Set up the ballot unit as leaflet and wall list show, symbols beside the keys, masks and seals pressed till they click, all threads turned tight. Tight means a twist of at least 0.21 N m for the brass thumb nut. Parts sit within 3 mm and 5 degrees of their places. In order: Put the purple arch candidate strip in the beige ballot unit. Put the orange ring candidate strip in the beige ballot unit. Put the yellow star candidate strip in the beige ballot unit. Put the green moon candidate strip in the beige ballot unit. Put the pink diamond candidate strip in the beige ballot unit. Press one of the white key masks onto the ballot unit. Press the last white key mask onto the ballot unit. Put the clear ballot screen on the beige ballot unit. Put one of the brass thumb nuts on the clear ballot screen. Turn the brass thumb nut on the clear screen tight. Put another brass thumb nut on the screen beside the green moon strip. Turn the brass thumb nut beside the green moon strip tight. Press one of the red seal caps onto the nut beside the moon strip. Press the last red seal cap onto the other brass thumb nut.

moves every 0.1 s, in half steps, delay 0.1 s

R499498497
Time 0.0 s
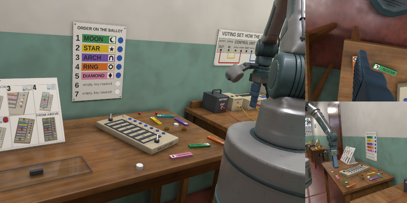C516 R619577533500600500409500458090e608438474

E510510
E535534
E566564
E590587
E594591
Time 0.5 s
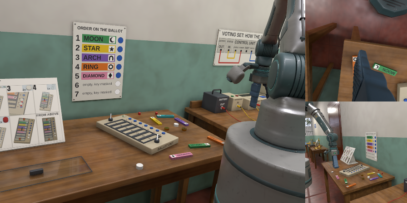C516 R619577533500600500409500458090e608438474

E575573
hold
hold
hold
hold
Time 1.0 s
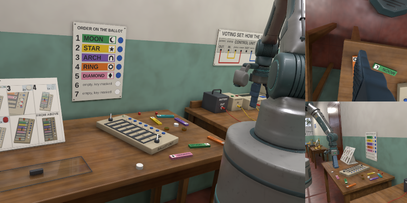C516 R619577533500600500409500458090e608438474

hold
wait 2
R489486515510502498460
R479476532523508497460
R468468547540522499460
R466464553549540502471
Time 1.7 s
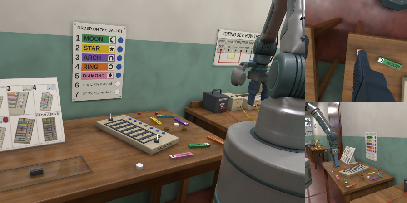C516 R616574539501599514406506465047e606435470

R461458562543558510500
R455454568532568520500
R450452574523574529500
R449452572519574533500
R449450568518572536500
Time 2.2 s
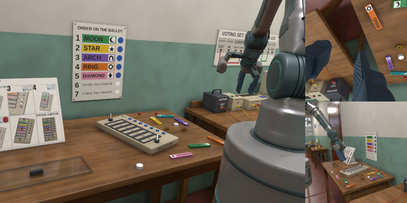C516 R606564554503593537402496517037e601433467

R450452567517570539500
R451452568516570541500
R452454566512568540500
R454458557498560534500
R460462547485548527500
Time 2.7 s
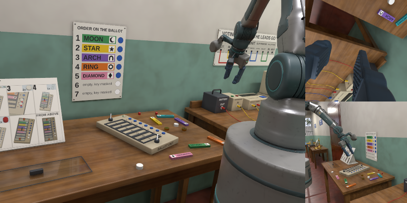C516 R594553572498588547436463567037e597434468

R468468541483528518500
R475474532492512509500
R485484517
hold
hold
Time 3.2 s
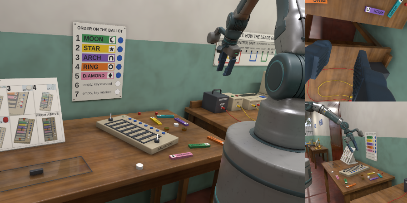C516 R588547580496592539453464581037e595437474

R499496497500500500500
hold
hold
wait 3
R498496495
R499494493
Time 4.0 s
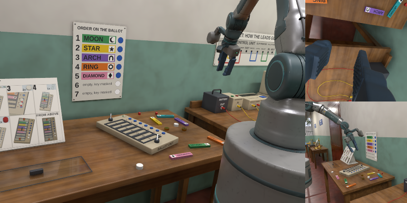C516 R588547580496592539453464581037e595437474

hold
hold
hold
hold
R499502497
R499508497e499514506
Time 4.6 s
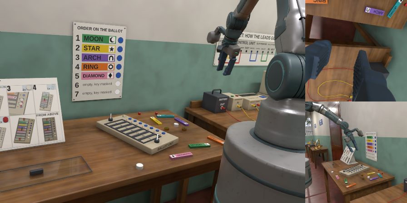C516 R588547580496592539453464581037e595437473

R499518497e500524504
R499526497e499534502
R499532497e499540502
R499540497e498546504
R497550496e499550506
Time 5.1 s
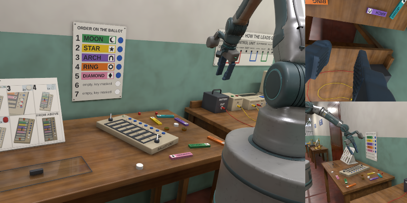C516 R588555580496592539453464581037e595445474

R497554496e498552508
R499552497e499550506
R499544497e500548504
R500540496e500546504
R499538497e499544502
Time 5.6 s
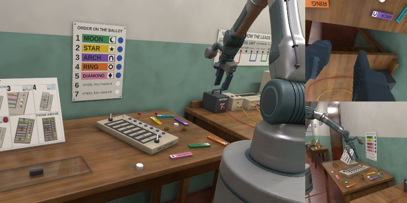C516 R588567580496592539453464581037e595455474

R499540497e500546504
R499540497e498546504
R499542497e500546504
R499540497e498546504
R499540497e498546504
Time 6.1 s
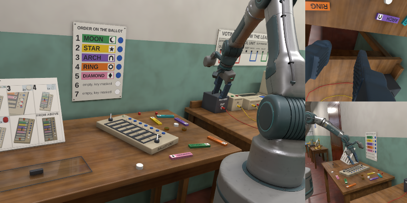C516 R588579580496592539453464581037e595468474

R499538497e499546502
R499540497e498546504
R499540497e498546504
R499540497e498546504
R499540497e498546504
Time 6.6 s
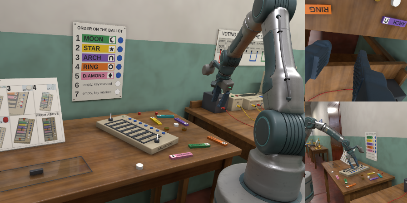C516 R588590580496592539453464581037e595479474

R499540497e499546502
R499540497e499546502
R499542497e498548504
R499542497e498546504
R499540497e498546504
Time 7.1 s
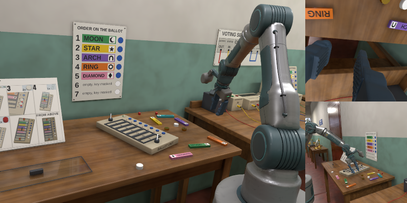C516 R588600580496592539453464581037e595488474

R499540497e499546502
R499542497e499548502
R499546497e500550504
R499544497e498548504
R499540497e499546502
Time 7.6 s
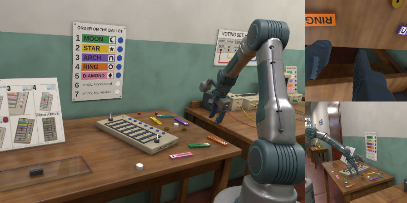C516 R588613580496592539453464581037e595502474

R499532497e500544500
R499524497e499540497
R499516497e500528500
R499508497
hold
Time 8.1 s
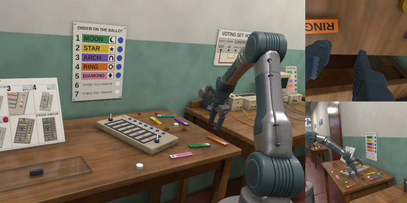C516 R588619580496592539453464581037e595509473

hold
hold
hold
R487496516505504503500
R472494537512510508500
R458494559522528520500
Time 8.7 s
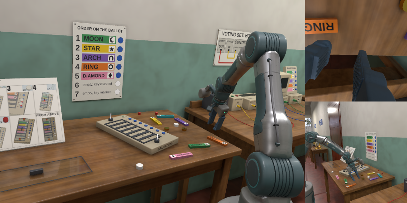C516 R587619581496591540454462581037e594509474

R453494569530546531500
R451494573527558542500
R447494575520562549500
R447496579512562553500
R444498577505562552500
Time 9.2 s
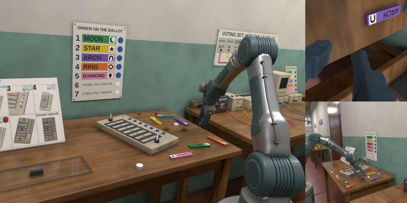C516 R574618600491580560508441580037e589516483

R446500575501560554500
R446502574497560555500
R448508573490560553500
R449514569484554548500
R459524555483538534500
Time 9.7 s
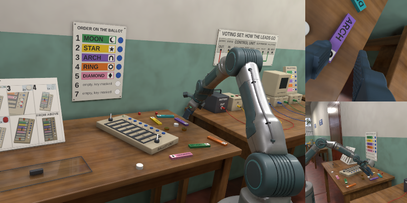C516 R561620620488578562570463561037e584530496

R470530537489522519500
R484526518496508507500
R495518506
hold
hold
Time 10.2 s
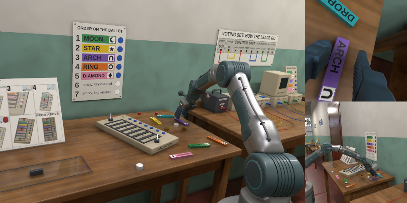C516 R556626627486581557582477553037e582538502

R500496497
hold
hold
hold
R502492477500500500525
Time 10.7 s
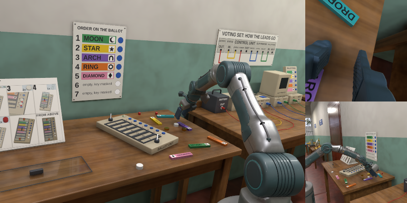C516 R556627627486580558582476553037e582538502

R505486453499500499500
R509480422
R511482407497500497500
R511492413
R507502436496500499500
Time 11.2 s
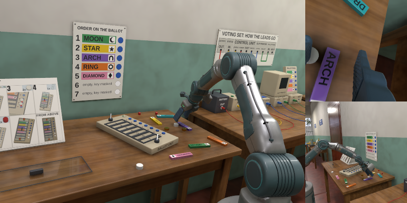C516 R557624614487581557581476553062e583527494

R503512464496500499500
R501512487
R501508496
R500502497
hold
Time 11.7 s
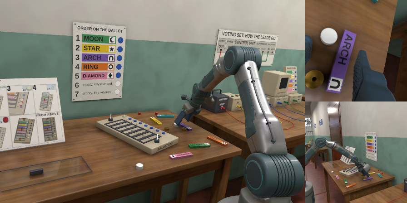C516 R559626606487582556581476553062e583523490

hold
hold
R500498497500500500472
hold
hold
hold
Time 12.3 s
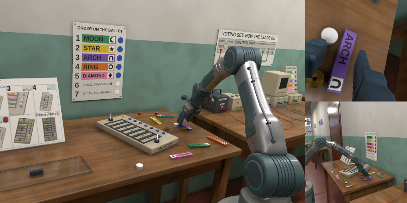C516 R558626605487582556581477553034e583523490

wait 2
R501502499500500500497
R501510499500502500500
R501520499
R500524497
R500522497
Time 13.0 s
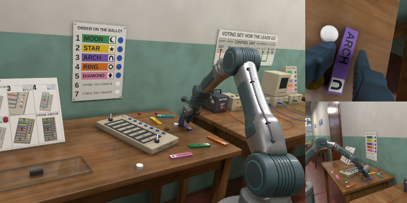C516 R559630605488582555582477553031e583524491

R501516498
R500508500
hold
hold
R500496497500502500469
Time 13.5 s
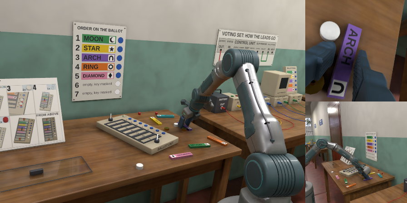C516 R559633606488582555582477553031e583526492

hold
R500498497500500500500
hold
R500496497
R500490497
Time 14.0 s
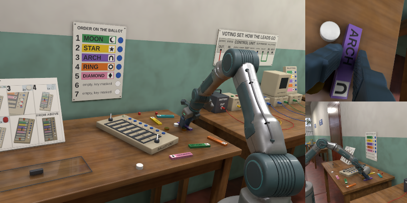C516 R559633606488582555582477552021e583526492

R500482497
R500470497
R500462497
R498464499
R498472499
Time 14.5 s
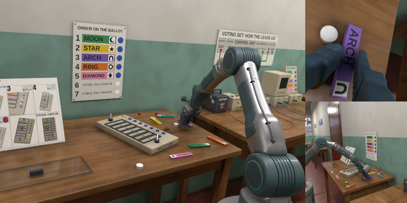C516 R559626605488582555582477552021e583523490

R500484497
hold
hold
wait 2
R497486497503500500500
R491472495504496498500
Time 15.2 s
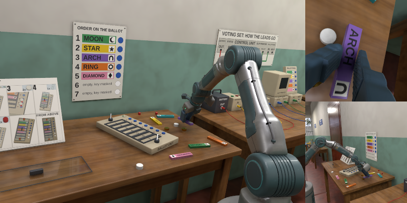C516 R559625605488582555582477552021e583522489

R460454481511484496500
R424446464518468492500
R391450449520452486500
R376460440516440479500
R370472437511434476500
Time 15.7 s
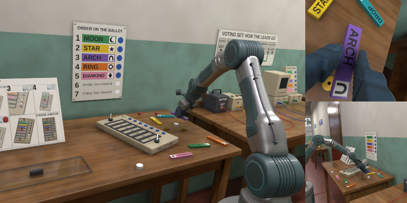C516 R543614598480577561565464567021e579515479

R367480435508430474500
R365484434501426477500
R365488431494420481500
R370492432487418487500
R379494434483416493500
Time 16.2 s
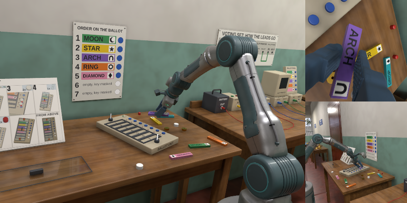C516 R513611584464580547512453588021e572515476

R391496437478416499500
R400500441475416506500
R407508444474418511500
R413514447475424515500
R434528457484446512500
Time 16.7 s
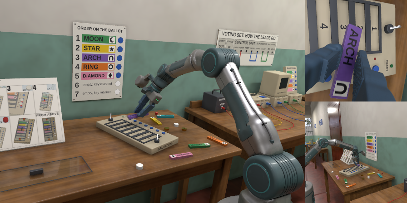C516 R485611569448585500448468579021e562528488

R457540471489470509500
R481536484
R497526495
R502510499500500500500
hold
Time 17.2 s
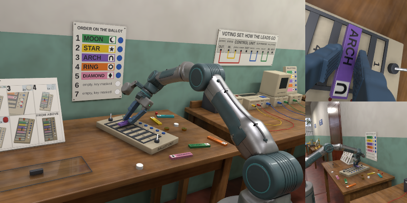C516 R475619562446581479431470566021e555542495

R502498499
hold
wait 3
R504498499
hold
hold
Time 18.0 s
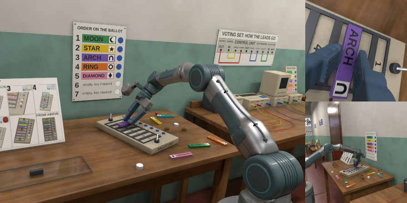C516 R475620562446581479430471566021e555542496

R502496499
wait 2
R499502496498500497500
R497506492498500494500
R495510489496500491500
R495510486495500489500
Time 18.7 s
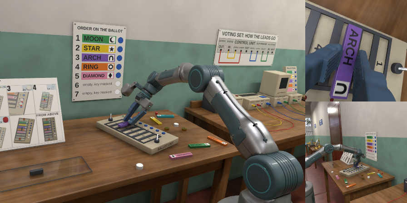C516 R475621562448583478430474566021e554544496

R498512490496500491500
R498510494
R499504496
R498500497501500502500
R499500498503500508500
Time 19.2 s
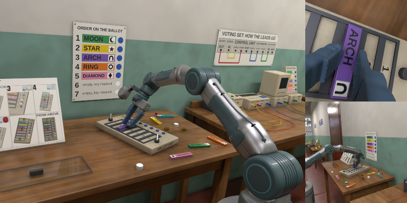C516 R474624560453585476428479567021e552546496

R502500499504500512500
R503500500503500510500
R504500499502500506500
hold
hold
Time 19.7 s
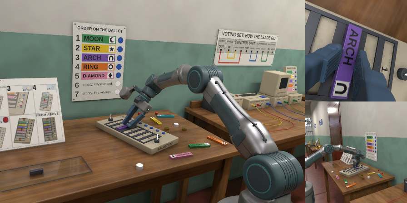C516 R474624560447582477430473566021e554543496

hold
hold
R502498499500500500510
R502498499500500500508
hold
R504502495
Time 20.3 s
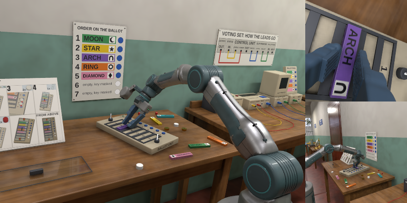C516 R474623561447582478430472566027e554544496

hold
R502500496
R502494496
R502484496
R508470497501502502508
R533454499503510501500
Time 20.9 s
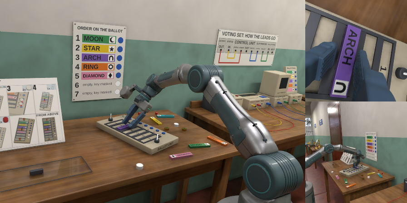C516 R474623560447582477430473566029e554543496

R563448504504522502500
R587456505507536503500
R600474506508546504500
R614486506510554502500
R626492509513560501500
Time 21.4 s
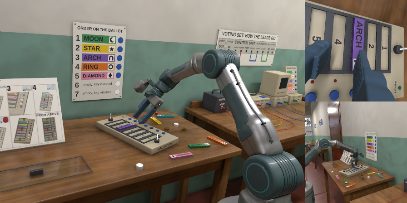C516 R490613562442581494448468579037e566525486

R633496508511562499500
R639500509510562499500
R640502509507560499500
R644504507504558500500
R643506505502556499500
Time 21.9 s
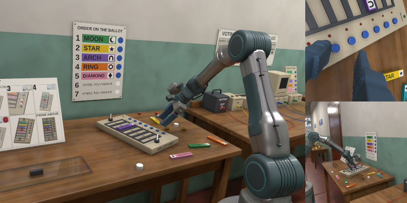C516 R523613564447579531495460592037e582508469

R644506506500556498500
R642508506498554500500
R644510506496552504500
R641514505495550509500
R639518504492550512500
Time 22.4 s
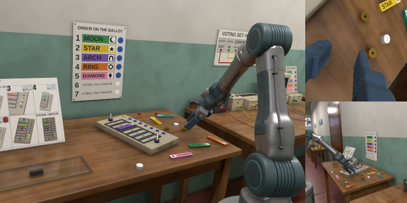C516 R563615566467578553542462582037e594502460

R634524503490546515500
R624530502487538516500
R595538500490526512500
R562540501492516505500
R527534500
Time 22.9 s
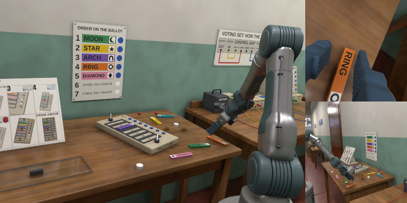C516 R591622567475579555569475568037e602504463

R507524500
R500510497
R500502497
hold
hold
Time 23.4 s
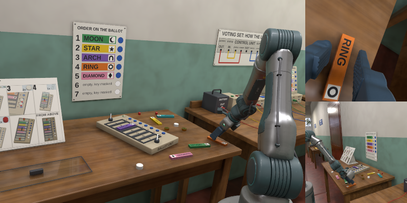C516 R595628567476580554571477566037e603506467

hold
hold
R496498498
hold
hold
R498496497
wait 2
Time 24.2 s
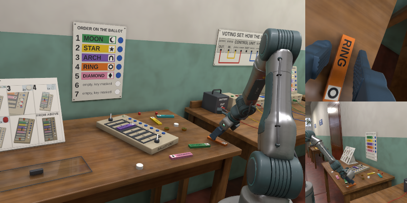C516 R595628567476580554571477566037e603506467

R500504497500500500494
R501512494
R501518494
R500518497
R500514497
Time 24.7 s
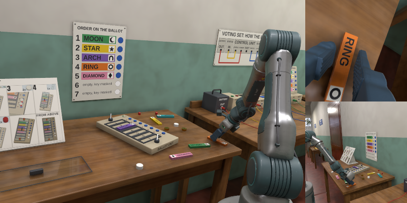C516 R595631566476580554571477566031e603507470

R500510497
hold
hold
hold
R499496498500502500469
hold
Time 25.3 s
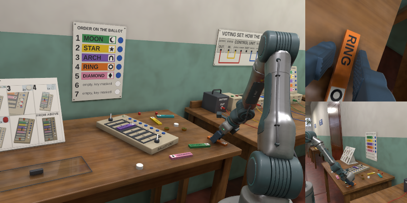C516 R595633566476581554572477566031e604507471

hold
hold
hold
hold
R499494498
R498488497
